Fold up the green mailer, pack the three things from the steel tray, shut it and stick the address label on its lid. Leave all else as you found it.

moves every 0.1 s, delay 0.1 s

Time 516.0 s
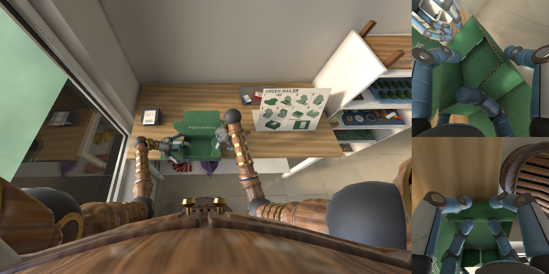C562 R528722357497600500427498431052t500464679i536500679m501536679r465500678e552673258 L470734354594534499499500400157t500571680i560500678m500394679r526500613e433673262 E499562

Lm499504501
Lm499503501
Lm500500501
Rm487510505r485507505 Lm501502502
hold
Lm502503502
Lm502504502
Rr485507505 Lm502505502
Lm502506502
R498512499r484507505 Lm501504501
R498507499m487511504 Lm501502500
R497504499m488511504r485507505 Lm500501499
Lm499500499
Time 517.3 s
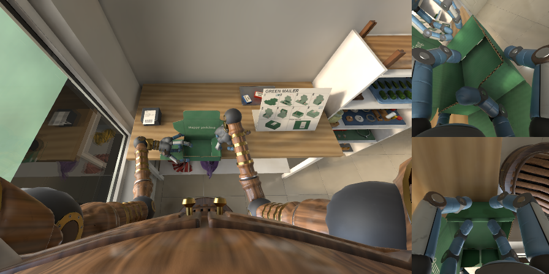C562 R528722356498600500427498431052t500464679i536500679m498536680r463502680e552673258 L470734353594534499499500400158t500571680i560500678m501393679r526500613e433673262 E499562

Rr488503504 Lm498500499
R499505498m507496498r488502504 Lm498500500
Rm511491496 Lt500499500m498500501
Rm510491496r488501504 Lt500498500m499501502
Rm505495498r488500504 Lm500503503
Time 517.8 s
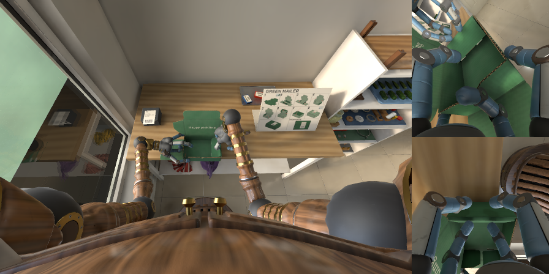C562 R528722356499600501427500431057t500464679i536500679m495541681r463504680e553673257 L471734353594534499498500400160t500571680i560500678m499392678r526500613e433673261 E499562

R500506498499499503500m505495498r489500504 Lt500497499m502505503
R501507498500499511500m504496499r489499504 Lm503506502
R502508498501499516500m504497499r488500504 Lt500496499m503505501
R502509498501499518500 Lm503502500
R502509498501499518500r490501503
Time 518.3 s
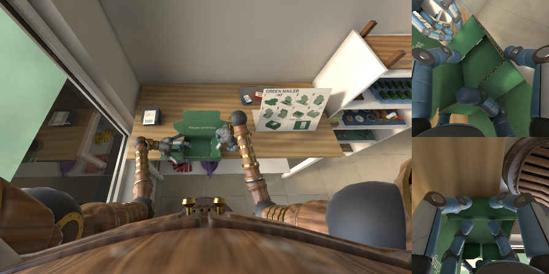C562 R527723356484599503428491431052t500464679i536500679m499536679r463501680e559674254 L471734353594534499499500400158t500570679i560500678m500393680r526500613e433673260 E499562

R502508498502500518500r506499497e523499490
R502509499502500518500r510498496e523499490
R502509499502499519500m501502502r510499497e517499491 Lt500501501m498502500
R501509499502499519500 Lt500502502m496503501
R499509499502500518500m500503503 Lt500503502m496504500
